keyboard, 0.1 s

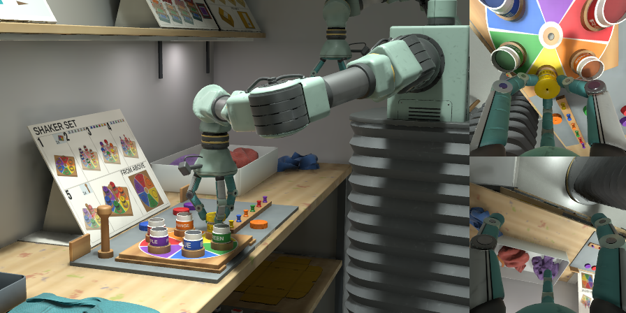R 303 141 2092, 0 100 0, -50 0 -87, 142, tips 0 -82 147, 71 41 147, -71 41 147. L -42 372 1462, -1 100 0, -97 -1 23, 34, tips 0 24 145, 22 -12 145, -23 -13 145. Base. Camera 447, 0 16 99, 100 0 0

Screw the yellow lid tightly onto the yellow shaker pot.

L> e12 x15
